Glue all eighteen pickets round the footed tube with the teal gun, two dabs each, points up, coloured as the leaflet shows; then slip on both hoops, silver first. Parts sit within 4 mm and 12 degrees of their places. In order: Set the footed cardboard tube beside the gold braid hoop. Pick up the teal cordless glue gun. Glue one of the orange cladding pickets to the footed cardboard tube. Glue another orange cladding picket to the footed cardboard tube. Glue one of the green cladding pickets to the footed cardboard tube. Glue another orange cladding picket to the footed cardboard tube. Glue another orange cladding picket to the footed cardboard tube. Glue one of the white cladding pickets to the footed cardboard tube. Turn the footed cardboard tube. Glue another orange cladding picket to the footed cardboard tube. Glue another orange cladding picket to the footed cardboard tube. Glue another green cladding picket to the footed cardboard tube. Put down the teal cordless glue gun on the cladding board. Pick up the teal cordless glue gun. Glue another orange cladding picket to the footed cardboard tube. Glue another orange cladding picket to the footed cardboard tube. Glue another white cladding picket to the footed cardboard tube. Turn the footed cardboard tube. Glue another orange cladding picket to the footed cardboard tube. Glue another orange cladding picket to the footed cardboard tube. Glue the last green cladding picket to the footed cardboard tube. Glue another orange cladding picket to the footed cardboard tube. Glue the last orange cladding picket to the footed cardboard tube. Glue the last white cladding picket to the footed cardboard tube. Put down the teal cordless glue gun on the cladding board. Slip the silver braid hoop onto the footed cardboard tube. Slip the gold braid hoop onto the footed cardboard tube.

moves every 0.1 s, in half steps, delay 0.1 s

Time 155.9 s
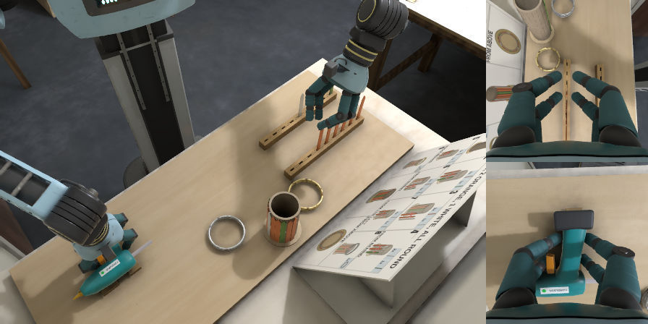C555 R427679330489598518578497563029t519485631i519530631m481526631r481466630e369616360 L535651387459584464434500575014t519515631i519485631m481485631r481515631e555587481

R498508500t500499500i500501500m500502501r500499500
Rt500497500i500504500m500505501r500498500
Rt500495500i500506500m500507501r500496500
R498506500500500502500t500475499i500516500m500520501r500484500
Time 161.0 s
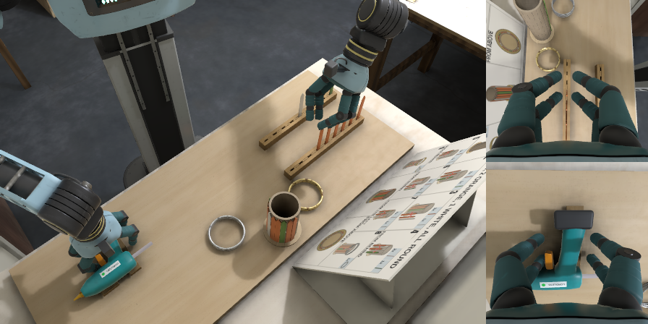C555 R427679329494599513575496566063t518461631i519540631m481538631r481461631e365615361 L535651387459584464434500575014t519515631i519485631m481485631r481515631e555587481

Rt500505500i500496500m500495500r500498500
Rt500505500i500495500m500495500r500498500
Rt500505500i500495500m500495500
Rt500505500i500495500m500495500
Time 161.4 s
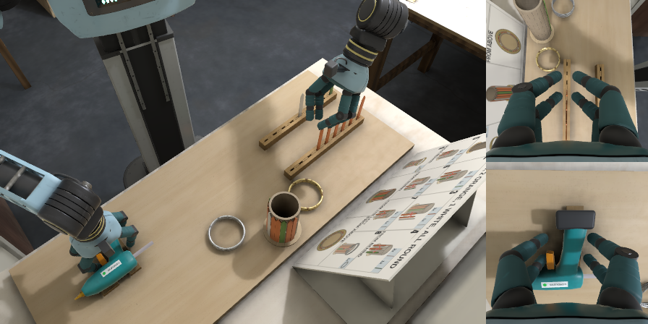C555 R427679329494599513575496566053t519467631i519536631m481533631r481460631e365615361 L535651387459584464434500575014t519515631i519485631m481485631r481515631e555587481

Rt500506500i500495500m500495500
Rt500506500i500495500m500495500
Rt500506500i500499500m500495500
Rt500506500m500495500
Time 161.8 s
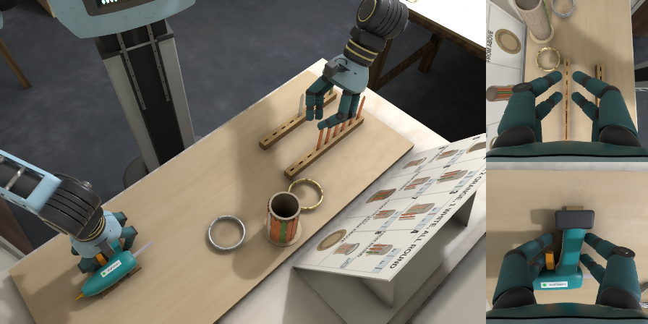C555 R427679329494599513575496566042t519473631i519531632m481528631r481460631e365615361 L535651387459584464434500575014t519515631i519485631m481485631r481515631e555587481

Rt500506500m500501500
Rt500506500m500501500
Rt500506500
Rt500506500
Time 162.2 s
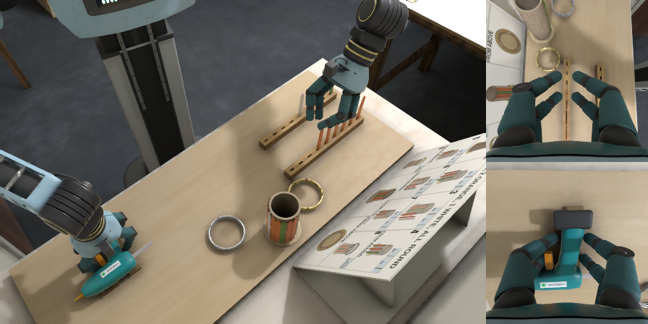C555 R427679329494599513575496566034t519481631i519531632m481528631r481459631e365615361 L535651387459584464434500575014t519515631i519485631m481485631r481515631e555587481

Rt500502499i500498499m500498499r500502500
Rt500504498i500492498m500492498r500507500
Rt500505498i500489498m500489498r500510500
Rt500505498
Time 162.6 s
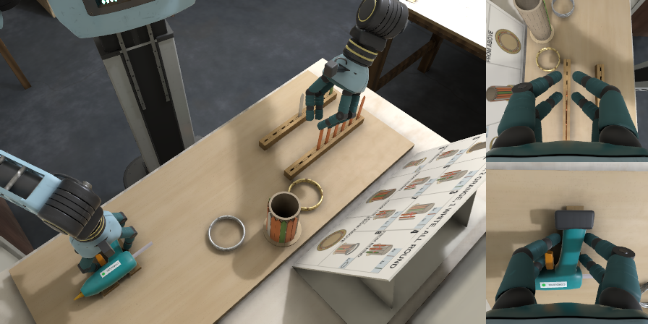C555 R427679329494599513575496566030t519484631i519530631m481526631r481461631e365615361 L535651387459584464434500575014t519515631i519485631m481485631r481515631e555587481

Rm500492498r500507499
R498496500500498500500i500492499
R498482500500486500500
R499464502500470500500
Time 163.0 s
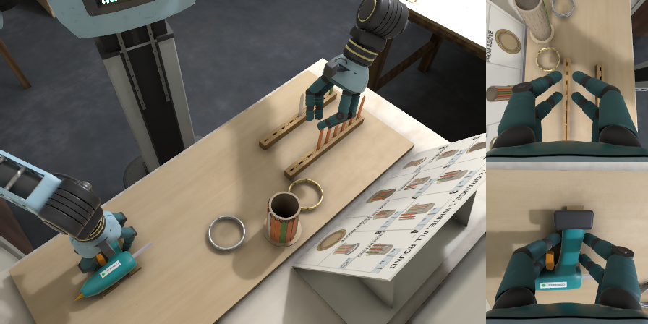C555 R427679329494599513575496566030t519483631i519529631m481526631r481462631e365615361 L535651387459584464434500575014t519515631i519485631m481485631r481515631e555587481

R501450506498458500500
R507446511500454500500
R514452517500454500500
R522462526500454500500
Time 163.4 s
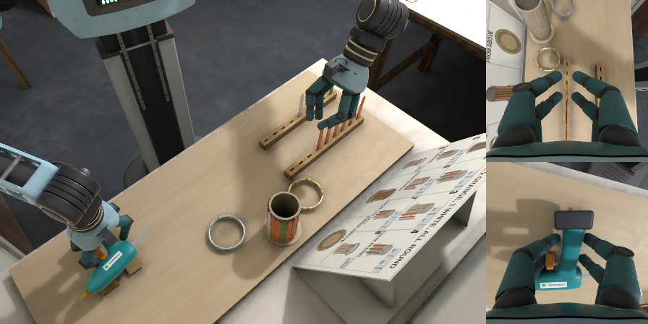C555 R428671330491599511557496582030t519484631i519529631m481526631r481462631e365613360 L535651387459584464434500575014t519515631i519485631m481485631r481515631e555587481

R529476534500454500500
R532488540500452500500
R534496541500452500500
R534502541500454500500
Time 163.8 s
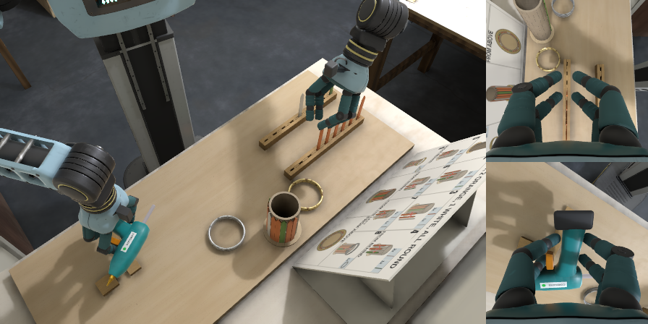C555 R433667335488599508532496595030t519484631i519529631m481526631r481462631e367611359 L535651387459584464434500575014t519515631i519485631m481485631r481515631e555587481

R534504541500454500500
R534504541500454498500
R534504539500454498500
R532504540500454498500
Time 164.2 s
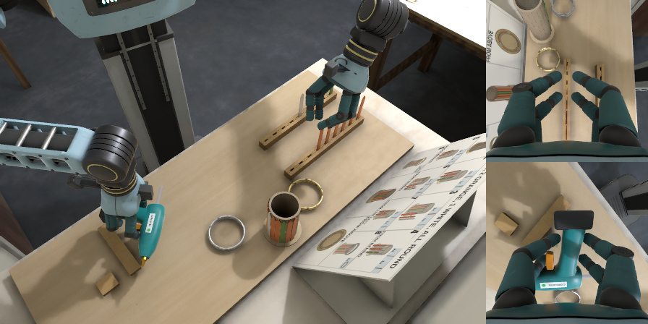C555 R440668343486599503501497600030t519484631i519529631m481526631r481462631e373612358 L535651387459584464434500575014t519515631i519485631m481485631r481515631e555587481

R532504540502454500500
R534502541502454500500
R534502541500454500500
R534502541500452498500
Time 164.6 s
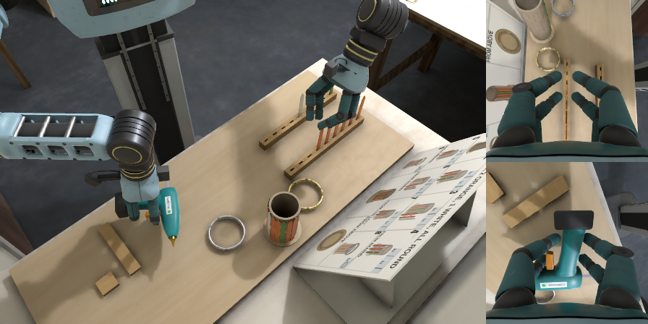C555 R446669350485599500474496596030t519484631i519529631m481526631r481462631e378613358 L535651387459584464434500575014t519515631i519485631m481485631r481515631e555587481

R532504542500452498500
R532504540500454498500
R532504542500454500500
R531502538500456500500
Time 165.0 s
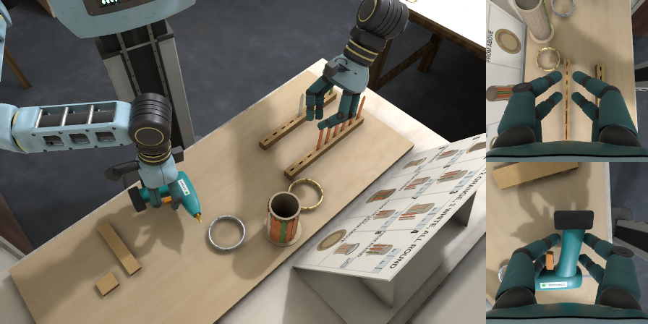C555 R452670356486599496447496585030t519484631i519529631m481526631r481462631e383613358 L535651387459584464434500575014t519515631i519485631m481485631r481515631e555587481

R523500528500470500500
R509500514
R499498504500496498500
R496498501
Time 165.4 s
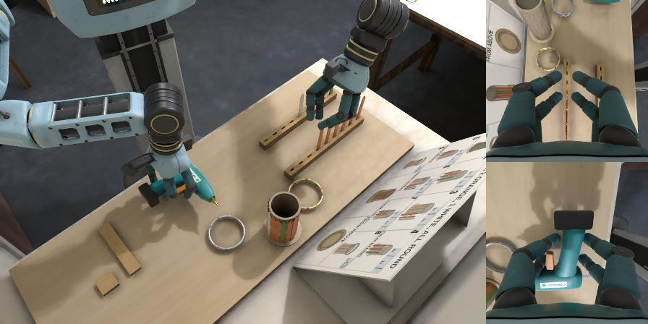C555 R456671360486599494437496577030t519484631i519529631m481526631r481462631e386613359 L535651387459584464434500575014t519515631i519485631m481485631r481515631e555587481

hold
hold
hold
R518496506
R542494511502500500500
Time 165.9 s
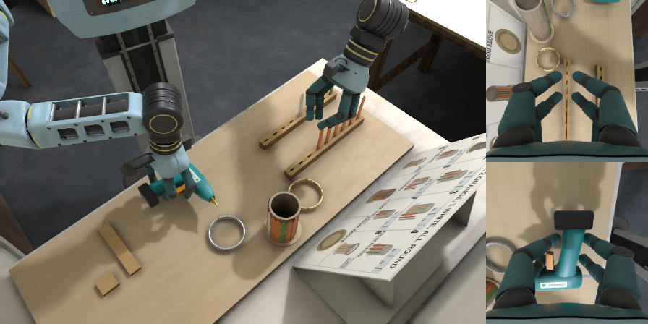C555 R455671360487599494436497577030t519484631i519529631m481526631r481462631e386613358 L535651387459584464434500575014t519515631i519485631m481485631r481515631e555587481

R572492516
R590492518
R602490515
R600490506
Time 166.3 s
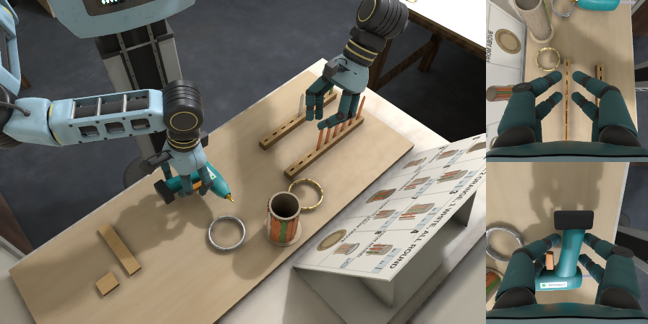C555 R468670362486599495436495577030t519484631i519529631m481526631r481462631e401613361 L535651387459584464434500575014t519515631i519485631m481485631r481515631e555587481

R580492492
R555494479500500498500
R528496479
hold
